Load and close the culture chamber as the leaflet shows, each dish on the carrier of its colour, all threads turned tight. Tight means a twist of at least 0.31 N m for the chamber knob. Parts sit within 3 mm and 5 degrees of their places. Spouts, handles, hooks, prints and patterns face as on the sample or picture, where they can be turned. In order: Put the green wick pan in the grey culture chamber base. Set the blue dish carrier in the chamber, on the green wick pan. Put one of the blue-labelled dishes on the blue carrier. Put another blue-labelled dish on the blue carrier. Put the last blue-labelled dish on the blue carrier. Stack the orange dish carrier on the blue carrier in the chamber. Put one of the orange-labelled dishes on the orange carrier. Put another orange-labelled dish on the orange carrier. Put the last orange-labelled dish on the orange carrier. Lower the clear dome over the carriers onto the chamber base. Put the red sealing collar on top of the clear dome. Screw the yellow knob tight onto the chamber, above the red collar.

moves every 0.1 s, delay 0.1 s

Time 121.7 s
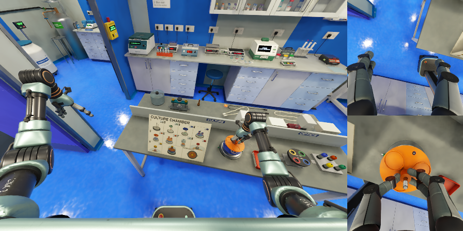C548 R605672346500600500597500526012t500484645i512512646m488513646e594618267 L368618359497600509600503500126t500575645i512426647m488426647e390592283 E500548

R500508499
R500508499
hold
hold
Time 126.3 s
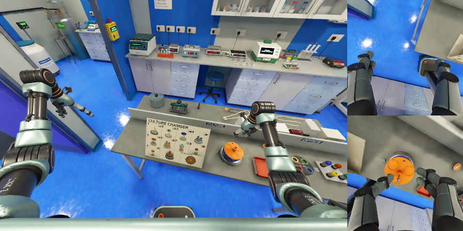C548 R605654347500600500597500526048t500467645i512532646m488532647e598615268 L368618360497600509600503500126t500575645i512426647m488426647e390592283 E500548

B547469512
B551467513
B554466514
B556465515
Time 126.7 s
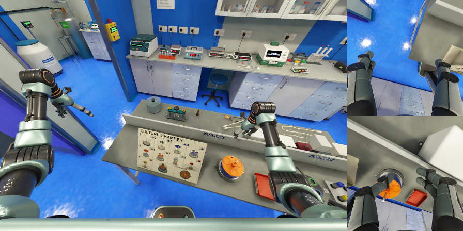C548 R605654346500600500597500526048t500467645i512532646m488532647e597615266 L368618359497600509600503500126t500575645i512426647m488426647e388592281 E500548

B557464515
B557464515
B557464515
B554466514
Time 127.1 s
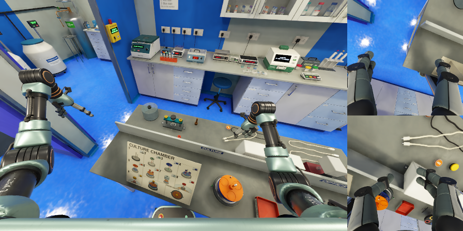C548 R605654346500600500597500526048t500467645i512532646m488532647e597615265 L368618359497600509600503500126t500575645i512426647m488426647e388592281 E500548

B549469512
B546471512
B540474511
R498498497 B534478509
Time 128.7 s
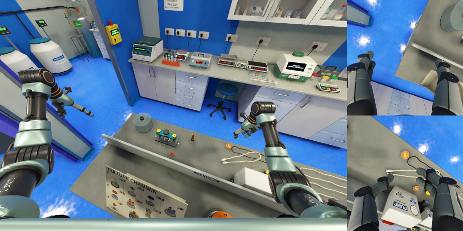C548 R605655346500600500597500526048t500467645i512532646m488532647e598615268 L368618359497600509600503500126t500575645i512426647m488426647e389592283 E500548

hold
R500515502500488500500
R499532506500476500500
R499540508500470500500
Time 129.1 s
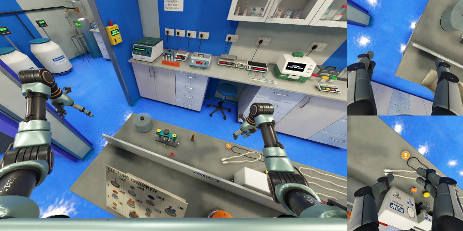C548 R605659347500600500593500538048t500467645i512532646m488532647e597615269 L368618359497600509600503500126t500575645i512426647m488426647e390592283 E500548

R499542508501468500500 L501499500
R499539507501469500500
R499537505501471499500
R499531503501475499500
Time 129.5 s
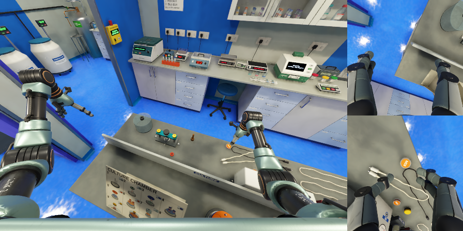C548 R604677350499600500566501575048t500467645i512532646m488532647e591617271 L368618359497600509600503500126t500575645i512426647m488426647e390592283 E500548

R500525502500480500500
R500514501500489500500
R501504499501496500500
hold
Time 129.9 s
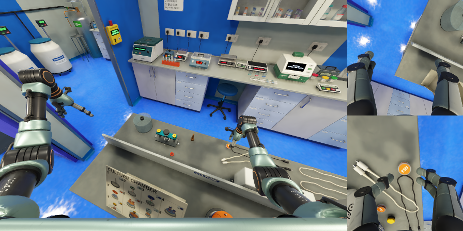C548 R604686352500600500546500589048t500467645i512532646m488532647e588617274 L368618359497600509600503500126t500575645i512426647m488426647e390592283 E500548

hold
hold
hold
R500510498
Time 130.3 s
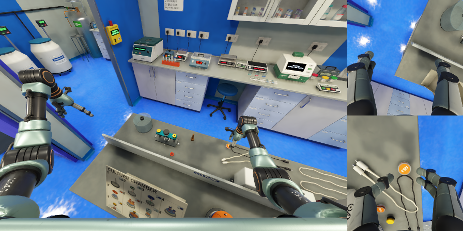C548 R604686351500600500546500589048t500467645i512532646m488532647e588617274 L368618359497600509600503500126t500575645i512426647m488426647e390592283 E500548

R500520497
R500521498
R500517498500500500500
R500512498
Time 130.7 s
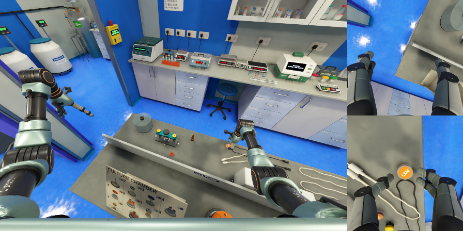C548 R604694351500600500546500589048t500467645i512532646m488532647e587617275 L368618359497600509600503500126t500575645i512426647m488426647e390592283 E500548

R500509499
R500504499
hold
R501499498
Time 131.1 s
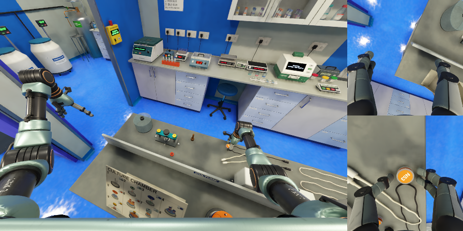C548 R604698351500600500546500589048t500467645i512532646m488532647e586616276 L368618359497600509600503500126t500575645i512426647m488426647e390592283 E500548

Rt500504500i500496500m500495500
Rt500512500i500488500m500487500
Rt500512500
Ri500492500m500496500
R500499499t500502499i500499500m500498499
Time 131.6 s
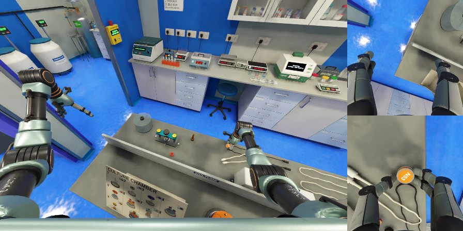C548 R604698351500600500546500589032t500474646i512524647m488524648e586617276 L368618359497600509600503500126t500575645i512426647m488426647e390592283 E500548

Rt500506498i500497499m500496498
Rt500508497i500495498m500493498
Ri500494498m500494498
Rt500510497i500492498m500492498
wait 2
R500481498
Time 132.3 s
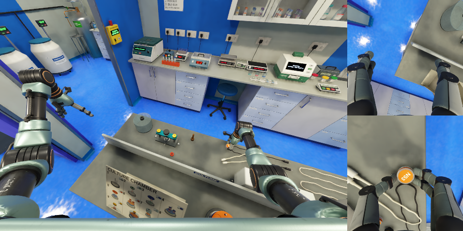C548 R604698351500600500546500589031t500475645i512524647m488523647e586617276 L368618359497600509600503500126t500575645i512426647m488426647e390592283 E500548

R500463494
R500457484
R498457474
R498458465500501500500
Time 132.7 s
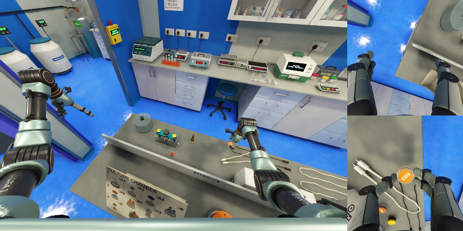C548 R604685348500600500546500589031t500475645i512524647m488523647e589619269 L368618359497600509600503500126t500575645i512426647m488426647e390592283 E500548

R497462459
R496463457
R496464458
R497467461499501501500
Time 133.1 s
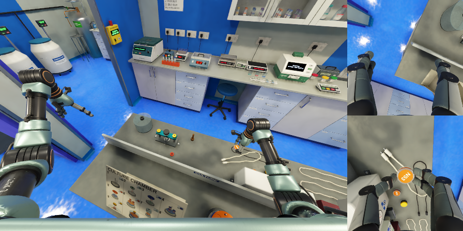C548 R602668332501600501546499589031t500475645i512524647m488523647e600620253 L368618359497600509600503500126t500575645i512426647m488426647e390592283 E500548

R498471465
R498478469
R498485474
R498491484
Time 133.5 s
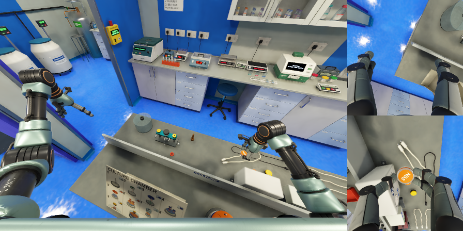C548 R601656317501600501547499588031t500475645i512524647m488523647e616610240 L368618359497600509600503500126t500575645i512426647m488426647e390592284 E500548

hold
hold
hold
hold
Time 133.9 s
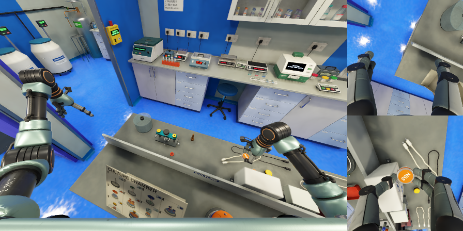C548 R600654314500600500547500588031t500475645i512524647m488523647e620606237 L368618359497600509600503500126t500575645i512426647m488426647e390592284 E500548

B495502500
B486507499
B475512499
B466517499
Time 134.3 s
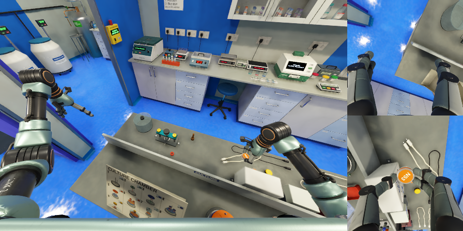C548 R600654313500600500547501588031t500475645i512524647m488523647e619606235 L367618358497600509600503500126t500575645i512426647m488426647e389592281 E500548

B457521498
B450524498
B444527498
B443528498
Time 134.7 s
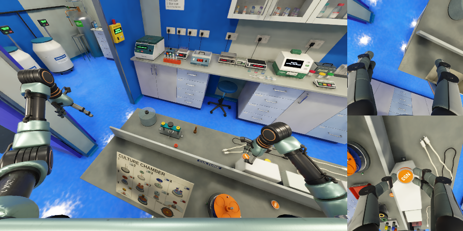C548 R600654313500600500547500588031t500475645i512524647m488523647e621605236 L367618358497600509600503500126t500575645i512426647m488426647e389592282 E500548

B442529497
B443528497
B446526498
B451523498
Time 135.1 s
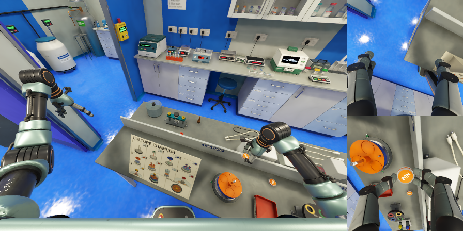C548 R600654314500600500547500588031t500475645i512524647m488523647e620606237 L368618359497600509600503500126t500575645i512426647m488426647e390592284 E500548

B457521498
B465517499
B475512499
B486507499
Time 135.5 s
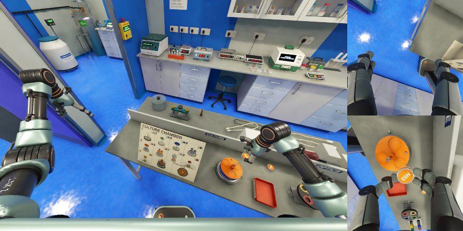C548 R600654315500600500547500588031t500475645i512524647m488523647e620607239 L368618360497600509600503500126t500575645i512426647m488426647e391592285 E500548

hold
hold
hold
hold
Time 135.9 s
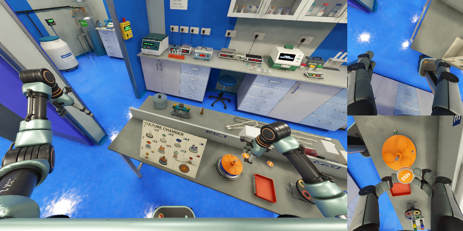C548 R600654314500600500547500588031t500475645i512524647m488523647e620606238 L368618360497600509600503500126t500575645i512426647m488426647e390592285 E500548

hold
hold
hold
hold
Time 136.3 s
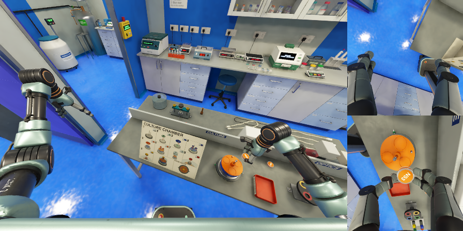C548 R600654313500600500547500588031t500475645i512524647m488523647e620606237 L368618359497600509600503500126t500575645i512426647m488426647e389592283 E500548

hold
hold
R501509500
R501518500
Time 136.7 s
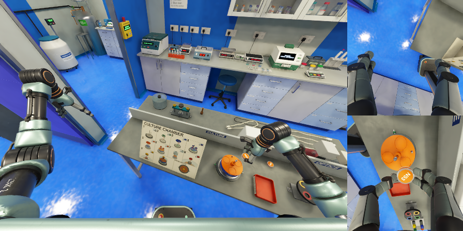C548 R600654314500600500547500588031t500475645i512524647m488523647e620606237 L368618359497600509600503500126t500575645i512426647m488426647e390592283 E500548

R500520499
R500518499
R500515499
R501512499
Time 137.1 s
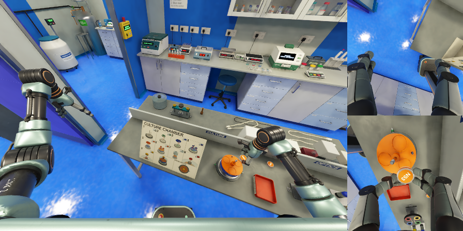C548 R600662314500600500547500588031t500475645i512524647m488523647e615612236 L368618359497600509600503500126t500575645i512426647m488426647e390592284 E500548

R501506499
hold
hold
R500499498
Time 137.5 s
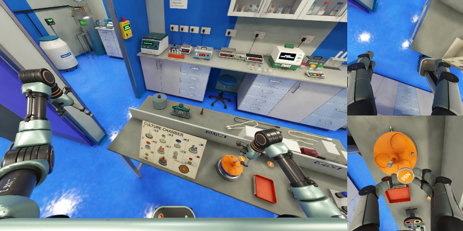C548 R600666314500600500547500588031t500475645i512524647m488523647e613613236 L368618359497600509600503500126t500575645i512426647m488426647e390592283 E500548

R500501498 L500499498
R500511498
R499521498
R499523498
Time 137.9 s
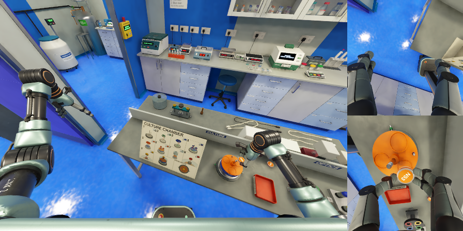C548 R600669314500600500547500588031t500475645i512524647m488523647e612614235 L368618359497600509600503500126t500575645i512426647m488426647e390592283 E500548

R499520499
R500514499
R501509499
R500505498
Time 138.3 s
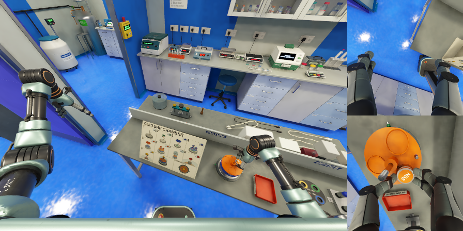C548 R600677314500600500547500588031t500475645i512524647m488523647e607618234 L368618359497600509600503500126t500575645i512426647m488426647e390592283 E500548

hold
hold
hold
R501499499t500505499i500496499m500497500
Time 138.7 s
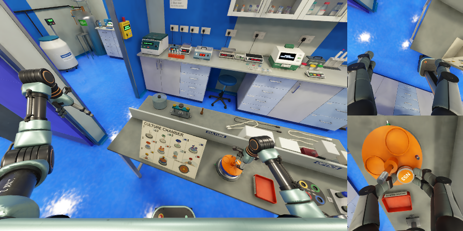C548 R600678314500600500547500588031t500475645i512524647m488523647e606619234 L368618359497600509600503500126t500575645i512426647m488426647e390592283 E500548

Rt500501500i500499500m500499500
Rt500498500i500502500m500501500
Rt500497500i500503500m500503500
Rt500496500i500504500m500504500
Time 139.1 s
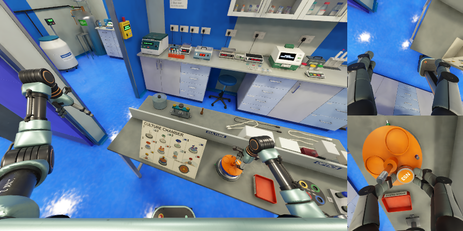C548 R600678314500600500547500588034t500474646i512525647m488524647e606619234 L368618359497600509600503500126t500575645i512426647m488426647e390592283 E500548

Rt500495500i500505500m500507500
Rm500505500
hold
hold
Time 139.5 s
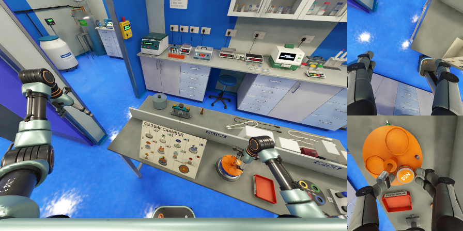C548 R600678314500600500547500588045t500469646i512530647m488530647e606619234 L368618359497600509600503500126t500575645i512426647m488426647e390592283 E500548

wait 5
R500490499
R500474499
R501461499t500499500i500501500m500501500
R503452499
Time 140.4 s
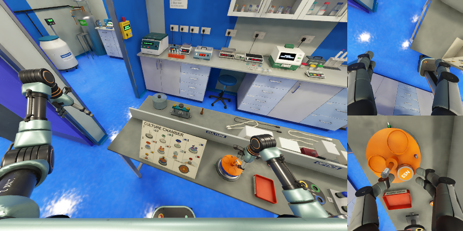C548 R600673314500600500547500588045t500468646i512531647m488531647e609617234 L368618359497600509600503500126t500575645i512426647m488426647e390592283 E500548

R511458500500493500500
R526472501500481500500t500499500i500501500
R537489502500473501500
R544498502500469500500
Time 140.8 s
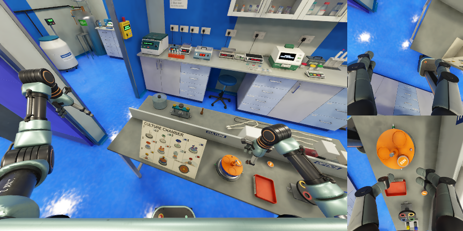C548 R605657314501600500535500594047t500467646i512531647m488531647e623603236 L368618359497600509600503500126t500575645i512426647m488426647e390592283 E500548

R545503502500468500500
R545504502500468500500
R546504502500468500500
R545504503500467500500
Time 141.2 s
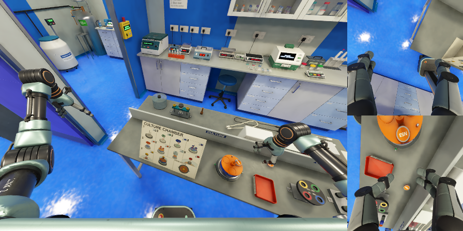C548 R624657316500600500489500599048t500467646i512532647m488531647e631590237 L368618359497600509600503500126t500575645i512426647m488426647e389592283 E500548

R543504503501468499500
R544505502501468499500
R544507502500468499500
R542513502500467499500
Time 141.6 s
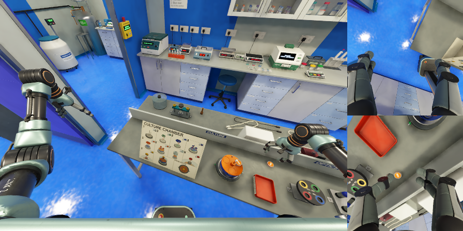C548 R644659317500600500444500583048t500467646i512532647m488531647e632589239 L368618359497600509600503500126t500575645i512426647m488426647e389592283 E500548

R537521502500472499500
R529531502500483499500
R519537501500492499500
R509539500
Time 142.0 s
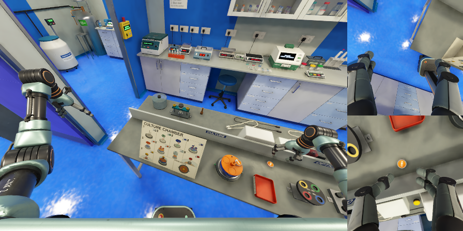C548 R661669319499600500417499556048t500467646i512532647m488531647e626596248 L368618359497600509600503500126t500575645i512426647m488426647e389592283 E500548

R502534499
R499528499
R499519499
R499508499
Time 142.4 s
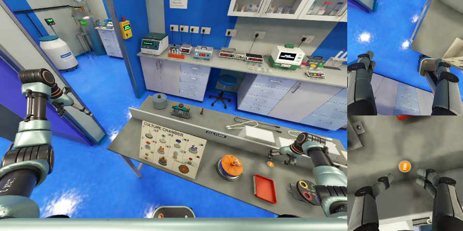C548 R664684319500600500415500553048t500467646i512532647m488531647e619602257 L368618359497600509600503500126t500575645i512426647m488426647e389592283 E500548

hold
hold
hold
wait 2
R498498499
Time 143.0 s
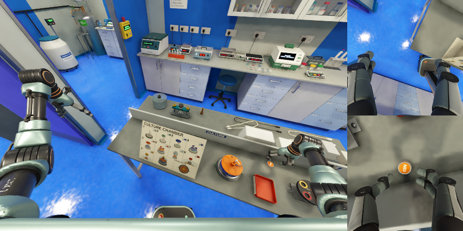C548 R664686319500600500415500553048t500467646i512532647m488531647e618603258 L368618359497600509600503500126t500575645i512426647m488426647e389592283 E500548

hold
hold
R500499498
hold
R500505498
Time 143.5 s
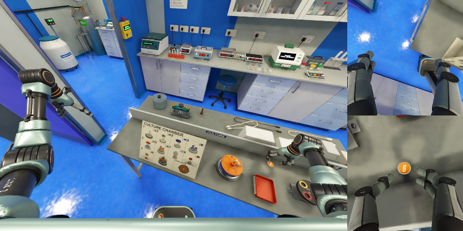C548 R663686319500600500415500553048t500467646i512532647m488531647e618603257 L368618359497600509600503500126t500575645i512426647m488426647e389592283 E500548

R501515498
R501520498
R501518498
R500515498
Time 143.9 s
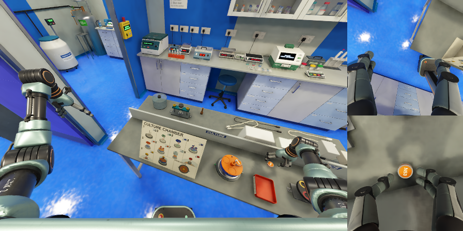C548 R664693318500600500415500553048t500467646i512532647m488531647e616603262 L368618359497600509600503500126t500575645i512426647m488426647e389592283 E500548

R499511499
R499506499
hold
R500499498
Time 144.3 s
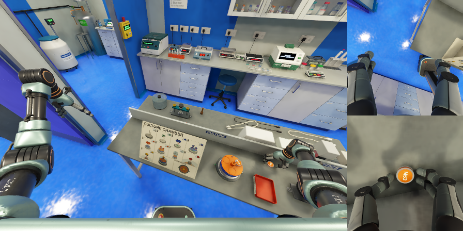C548 R664698318500600500415500553048t500467646i512532647m488531647e614602268 L368618359497600509600503500126t500575645i512426647m488426647e389592283 E500548

hold
Rt500509500i500491500m500491500
Rt500512500i500488500m500487500
Rt500512500i500488500m500487500
Rt500503499i500497499m500497499
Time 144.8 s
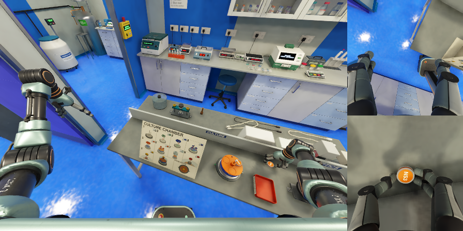C548 R664698318500600500415500553033t500474646i512525647m488524647e613602268 L368618359497600509600503500126t500575645i512426647m488426647e389592283 E500548

Rt500505498i500497498m500497498
Rt500509496i500494497m500495497
Ri500494498m500494498
Rt500509497i500493498m500493498
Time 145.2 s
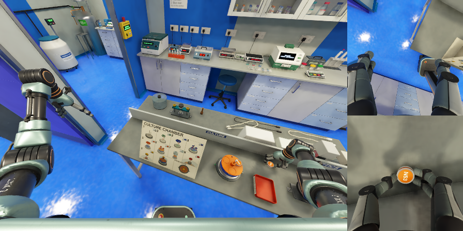C548 R664698318500600500415500553031t500475645i512524646m488523647e613602268 L368618359497600509600503500126t500575645i512426647m488426647e389592283 E500548

hold
hold
R500486498
R500474498
R499466498
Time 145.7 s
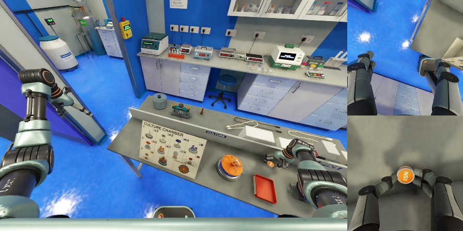C548 R664696318500600500415500553031t500476645i512524646m488523647e615603265 L368618359497600509600503500126t500575645i512426647m488426647e390592283 E500548

R499456498501500501500
R499447498
R497445498
R490449497
